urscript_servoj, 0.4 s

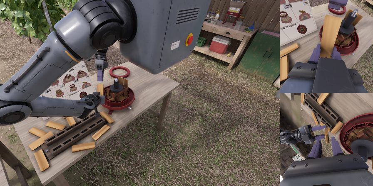R joints 76 14 -107 83 -54 22 -65, 376 50 1056, -42 41 -81, 57 -57 -59, 34. L joints 27 53 -103 111 28 -19 40, 322 103 961, 57 -57 -58, -71 -71 0, 39. Torso joints 656. Base. Camera -317 477 1610, 49 -60 -63, -73 -68 8
servoj([1.3246, 0.2507, -1.8613, 1.4511, -0.9392, 0.3791, -1.1315]) # right
rq_move(163) # right
servoj([0.4796, 0.9330, -1.7964, 1.9295, 0.4947, -0.3240, 0.6975]) # left
rq_move(149) # left
set_torso([0.656])
set_base([0.000, 0.000, 0.0000])

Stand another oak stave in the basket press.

servoj([1.2685, 0.2313, -1.8768, 1.4299, -0.8987, 0.3411, -1.1387]) # right
servoj([0.4797, 0.9335, -1.7964, 1.9290, 0.4944, -0.3216, 0.6991]) # left
rq_move(255) # left
set_base([0.000, 0.000, 0.0001])
